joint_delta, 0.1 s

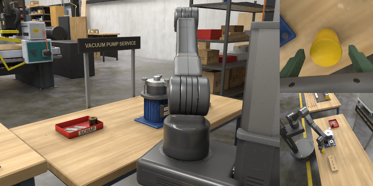R joints 66 64 60 0 55 -25, 254 -609 74, 0 0 -100, -66 -75 0, 80. Torso joints 474. Base. Camera -197 708 514, 50 -83 -25, -86 -51 0

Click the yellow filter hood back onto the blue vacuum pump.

R500517498500485500500 B500500500
